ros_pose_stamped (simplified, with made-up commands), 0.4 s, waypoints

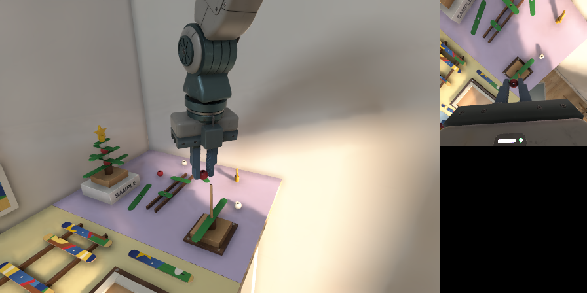R 539 120 163, 14 0 -99, -5 -100 -1, 18. Camera 167 274 392, 81 -42 -40, -46 -89 1
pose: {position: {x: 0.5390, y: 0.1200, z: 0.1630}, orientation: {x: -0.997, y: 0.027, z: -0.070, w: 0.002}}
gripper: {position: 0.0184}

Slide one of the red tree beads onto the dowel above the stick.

pose: {position: {x: 0.5324, y: 0.1059, z: 0.1508}, orientation: {x: -0.997, y: 0.027, z: -0.070, w: 0.002}}
gripper: {position: 0.0003}
